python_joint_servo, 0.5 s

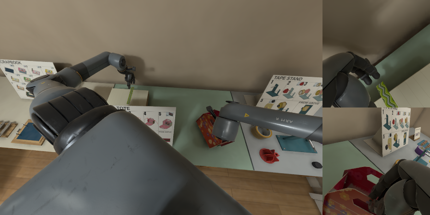R joints 89 44 -105 117 -137 75 -37, 458 -49 195, 12 21 -97, 85 -52 -1, 0, tips 16 41 123, 24 54 124, 6 53 124, -13 42 57. L joints -17 69 6 76 -111 61 -164, 382 579 121, -32 -22 -92, -75 -54 38, 66, tips 16 -5 123, 27 -88 125, 6 -88 124, -13 -40 66. Torso joints 823. Base. Head 40 60. Camera 102 43 741, 38 32 -87, 64 -77 0
right.servo_j([1.561, 0.776, -1.825, 2.050, -2.387, 1.317, -0.643])
right.gripper.move(0.000)
right.move_thumb(0.016, 0.041, 0.123)
right.move_index(0.024, 0.054, 0.124)
right.move_middle(0.006, 0.053, 0.124)
right.move_ring(-0.013, 0.042, 0.057)
left.servo_j([-0.305, 1.199, 0.106, 1.331, -1.943, 1.060, -2.861])
left.gripper.move(0.066)
left.move_thumb(0.016, -0.005, 0.123)
left.move_index(0.027, -0.088, 0.125)
left.move_middle(0.006, -0.088, 0.124)
left.move_ring(-0.013, -0.040, 0.066)
torso.move(0.823)
base.move(0.000, 0.000, 0.000)
head.move(0.698, 1.048)

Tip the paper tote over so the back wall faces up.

right.servo_j([1.475, 0.488, -1.651, 1.612, -2.145, 1.594, -0.425])
right.move_thumb(0.020, 0.064, 0.112)
right.move_index(0.023, 0.041, 0.119)
right.move_middle(0.006, 0.042, 0.118)
right.move_ring(-0.013, 0.041, 0.057)
left.servo_j([-0.306, 1.199, 0.107, 1.332, -1.943, 1.060, -2.860])
left.gripper.move(0.067)
left.move_thumb(0.016, -0.006, 0.123)
left.move_middle(0.006, -0.089, 0.124)
head.move(0.697, 1.048)
